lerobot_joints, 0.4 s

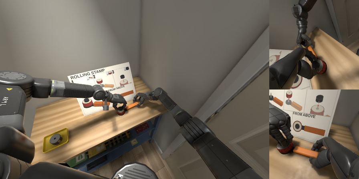R joints 52 -4 -52 33 85 -50 -22, 535 110 19, -37 43 -83, 76 66 0, 22, tips 15 29 124, 23 65 125, 6 66 125, -11 43 56, -22 42 50. L joints 86 53 -121 99 90 -20 -13, 447 208 55, 0 0 -100, -58 82 0, 22, tips 15 -29 124, 23 -65 125, 6 -66 124, -10 -43 56, -22 -42 51. Torso joints 387. Base. Camera 72 20 661, 68 15 -71, 22 -98 0
{"right_j1.pos": 52.4, "right_j2.pos": -3.8, "right_j3.pos": -52.4, "right_j4.pos": 32.8, "right_j5.pos": 85.2, "right_j6.pos": -49.7, "right_j7.pos": -22.2, "right_grip.pos": 23, "right_thumb_x.pos": 14.7, "right_thumb_y.pos": 28.8, "right_thumb_z.pos": 123.9, "right_index_x.pos": 22.8, "right_index_y.pos": 65.5, "right_index_z.pos": 124.6, "right_middle_x.pos": 5.8, "right_middle_y.pos": 66.0, "right_middle_z.pos": 124.5, "right_ring_x.pos": -10.5, "right_ring_y.pos": 43.3, "right_ring_z.pos": 55.6, "right_little_x.pos": -21.9, "right_little_y.pos": 41.7, "right_little_z.pos": 50.4, "left_j1.pos": 85.5, "left_j2.pos": 53.4, "left_j3.pos": -120.9, "left_j4.pos": 99.0, "left_j5.pos": 89.9, "left_j6.pos": -19.9, "left_j7.pos": -13.3, "left_grip.pos": 23, "left_thumb_x.pos": 14.6, "left_thumb_y.pos": -28.6, "left_thumb_z.pos": 123.7, "left_index_x.pos": 23.4, "left_index_y.pos": -65.2, "left_index_z.pos": 125.3, "left_middle_x.pos": 6.3, "left_middle_y.pos": -65.5, "left_middle_z.pos": 124.4, "left_ring_x.pos": -9.9, "left_ring_y.pos": -42.8, "left_ring_z.pos": 56.0, "left_little_x.pos": -21.8, "left_little_y.pos": -41.6, "left_little_z.pos": 50.9, "t1.pos": 386.6, "forward.pos": 0.0, "left.pos": 0.0, "turn_left.pos": 0.0}

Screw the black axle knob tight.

{"right_j1.pos": 52.4, "right_j2.pos": -3.7, "right_j3.pos": -52.5, "right_j4.pos": 33.1, "right_j5.pos": 85.0, "right_j6.pos": -49.8, "right_j7.pos": -21.7, "right_grip.pos": 7, "right_thumb_x.pos": 18.7, "right_thumb_y.pos": 58.8, "right_thumb_z.pos": 111.9, "right_index_x.pos": 21.8, "right_index_y.pos": 50.5, "right_index_z.pos": 119.6, "right_middle_x.pos": 5.2, "right_middle_y.pos": 52.2, "right_middle_z.pos": 118.8, "right_ring_x.pos": -10.2, "right_ring_y.pos": 42.8, "right_ring_z.pos": 55.8, "right_little_x.pos": -22.0, "right_little_y.pos": 41.6, "right_little_z.pos": 50.1, "left_j1.pos": 71.6, "left_j2.pos": 52.2, "left_j3.pos": -98.6, "left_j4.pos": 88.2, "left_j5.pos": 113.6, "left_j6.pos": -42.7, "left_j7.pos": -61.7, "left_grip.pos": 7, "left_thumb_x.pos": 16.6, "left_thumb_y.pos": -50.7, "left_thumb_z.pos": 116.8, "left_index_x.pos": 21.8, "left_index_y.pos": -53.3, "left_index_z.pos": 121.4, "left_middle_x.pos": 6.2, "left_middle_y.pos": -55.5, "left_middle_z.pos": 121.4, "left_ring_x.pos": -10.0, "left_ring_y.pos": -43.0, "left_ring_z.pos": 55.9, "left_little_x.pos": -21.4, "left_little_y.pos": -41.6, "left_little_z.pos": 50.8, "t1.pos": 385.4, "forward.pos": 0.0, "left.pos": 0.1, "turn_left.pos": 0.0}
